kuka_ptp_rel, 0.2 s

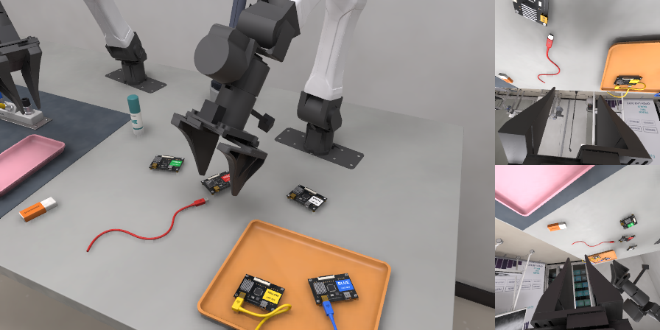R joints 18 27 65 67 57 -56, 468 -103 163, 12 61 -78, -99 17 -2, 26. L joints 6 -14 125 31 89 -3, 378 268 104, 60 -7 -80, 14 99 1, 75. Camera 781 602 531, -65 -45 -61, -57 82 0

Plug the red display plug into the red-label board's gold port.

L: PTP_REL {A1 6.43, A2 0.24, A3 3.58, A4 -2.49, A5 -3.19, A6 -3.61}
